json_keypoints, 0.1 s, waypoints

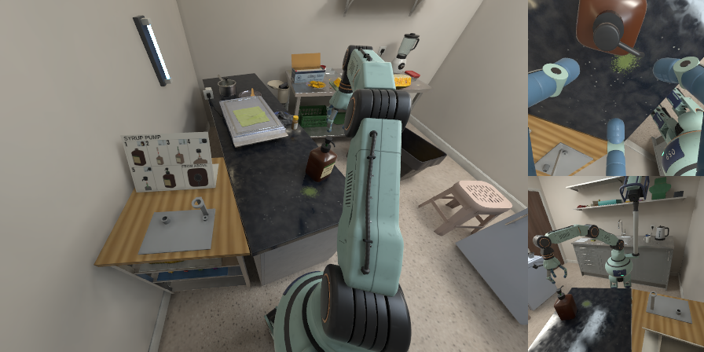R 499 -424 1142, 0 0 -100, -98 18 0, 70, tips 0 -43 146, 37 22 146, -38 21 146. Base. Camera 38 173 1569, 59 -31 -74, -47 -88 0
{"arm": {"points": [498.6, -424.0, 1262.4, 543.2, -431.8, 1142.5, 454.5, -415.9, 1142.4], "thumb": [0.0, -42.8, 146.5], "index": [37.4, 21.8, 146.1], "middle": [-37.6, 21.4, 146.2]}, "base": [0.0, 0.0, 0.000]}

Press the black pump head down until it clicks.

{"arm": {"points": [499.5, -424.0, 1261.7, 540.8, -431.1, 1141.7, 458.4, -416.3, 1141.7], "thumb": [0.0, -36.8, 146.5], "index": [32.3, 18.8, 146.1], "middle": [-32.6, 18.4, 146.2]}, "base": [0.0, 0.1, 0.000]}
